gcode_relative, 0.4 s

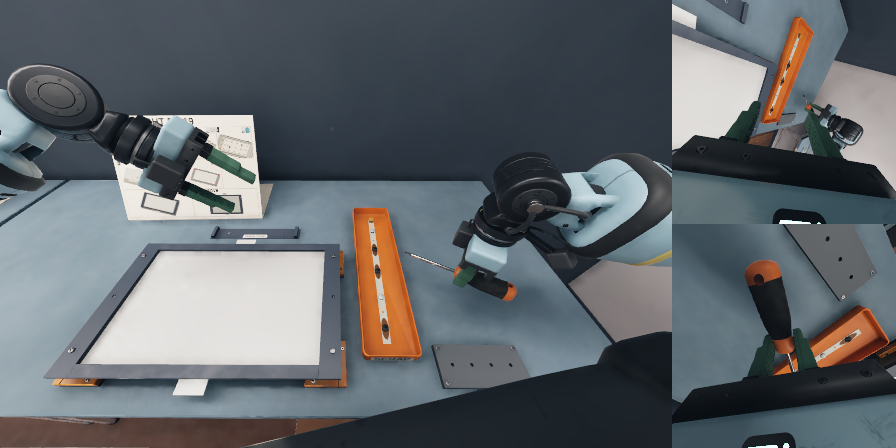R 378 -303 112, 1 0 -100, -74 67 -1, 26. L 522 99 259, -1 -73 -68, 1 -68 73, 64. Base. Head -10 45. Camera 181 -14 492, 70 -13 -70, -18 -98 0

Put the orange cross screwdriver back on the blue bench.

T1 G91 G1 X0.0 Y0.0 Z0.0 A0.0 B0.0 C0.0 S0.0
M100 (base) 16.7 -13.1 13.3
